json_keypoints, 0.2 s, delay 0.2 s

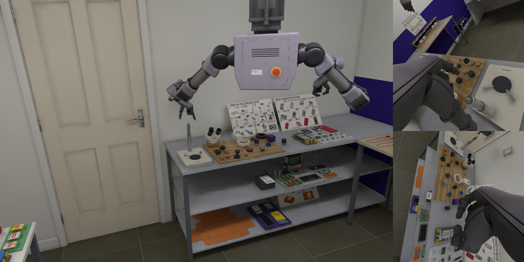R 458 -353 1213, 34 -25 -91, 11 97 -23, 4, tips 15 33 108, 22 60 109, 5 44 74, -11 40 66, -27 38 59. L 415 530 1056, 0 0 -100, 7 100 0, 70, tips 15 11 123, 26 -104 125, 5 -44 77, -11 -40 66, -27 -38 59. Base. Camera -1480 -14 1639, 92 23 -33, 23 -97 -5
{"right": {"points": [417.1, -322.9, 1321.5, 456.7, -364.3, 1215.4, 459.2, -341.0, 1210.0], "thumb": [15.4, 32.9, 108.5], "index": [22.1, 60.3, 109.2], "middle": [5.0, 43.7, 74.0], "ring": [-11.3, 39.8, 65.7], "little": [-27.0, 37.5, 59.2]}, "left": {"points": [414.7, 530.6, 1176.5, 418.1, 575.0, 1056.3, 411.7, 485.4, 1056.6], "thumb": [15.0, 11.0, 123.2], "index": [25.8, -104.1, 124.8], "middle": [5.0, -43.5, 76.7], "ring": [-11.3, -40.2, 65.9], "little": [-27.0, -37.6, 59.4]}, "base": [0.0, 0.0, 0.000]}

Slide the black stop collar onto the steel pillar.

{"right": {"points": [417.1, -323.1, 1321.3, 456.7, -364.5, 1215.2, 459.2, -341.1, 1209.8], "thumb": [15.1, 32.3, 108.5], "index": [22.3, 60.8, 109.1], "middle": [5.0, 43.8, 73.7], "ring": [-11.5, 40.0, 65.2], "little": [-27.0, 37.7, 58.5]}, "left": {"points": [414.8, 522.9, 1178.4, 415.9, 562.5, 1058.1, 412.3, 481.6, 1058.7], "thumb": [15.0, 2.2, 123.8], "index": [24.8, -96.5, 125.5], "middle": [5.0, -43.4, 74.1], "ring": [-11.5, -40.2, 66.0], "little": [-27.3, -37.5, 59.5]}, "base": [0.1, 0.1, 0.000]}
